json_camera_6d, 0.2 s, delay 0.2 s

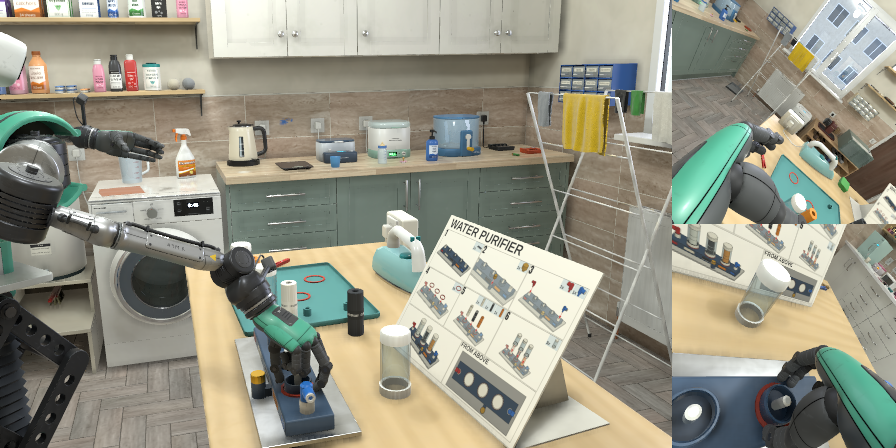R -64 263 1056, 2 97 26, 95 7 -31, 53, tips 15 13 124, 24 80 125, 6 81 125, -10 40 66, -21 39 60. L -526 -206 1693, 80 38 -47, -55 14 -82, 96, tips 15 12 123, 21 -106 124, 4 -106 125, -13 -107 122, -28 -104 102. Base. Camera 570, -2 -97 -24
{"right": {"position": [-0.064, 0.263, 1.056], "rotation": [0.319, -0.253, 0.914, 0.948, 0.066, -0.312], "gripper": 0.053, "thumb": [0.015, 0.013, 0.124], "index": [0.024, 0.080, 0.125], "middle": [0.006, 0.081, 0.125], "ring": [-0.010, 0.040, 0.066], "little": [-0.021, 0.039, 0.060]}, "left": {"position": [-0.526, -0.206, 1.693], "rotation": [0.252, -0.913, -0.320, -0.549, 0.138, -0.825], "gripper": 0.096, "thumb": [0.015, 0.012, 0.123], "index": [0.021, -0.106, 0.124], "middle": [0.004, -0.106, 0.125], "ring": [-0.013, -0.107, 0.122], "little": [-0.028, -0.104, 0.102]}, "base": [0.000, 0.000, 0.000]}

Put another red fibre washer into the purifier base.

{"right": {"position": [-0.064, 0.259, 1.055], "rotation": [0.318, -0.253, 0.914, 0.948, 0.065, -0.312], "gripper": 0.053, "thumb": [0.015, 0.012, 0.124], "index": [0.023, 0.080, 0.125], "middle": [0.007, 0.082, 0.125], "ring": [-0.010, 0.040, 0.065], "little": [-0.021, 0.039, 0.060]}, "left": {"position": [-0.526, -0.206, 1.694], "rotation": [0.252, -0.913, -0.320, -0.549, 0.138, -0.825], "gripper": 0.096, "thumb": [0.015, 0.012, 0.123], "index": [0.021, -0.106, 0.124], "middle": [0.004, -0.106, 0.125], "ring": [-0.013, -0.107, 0.122], "little": [-0.028, -0.104, 0.102]}, "base": [0.000, 0.000, 0.000]}
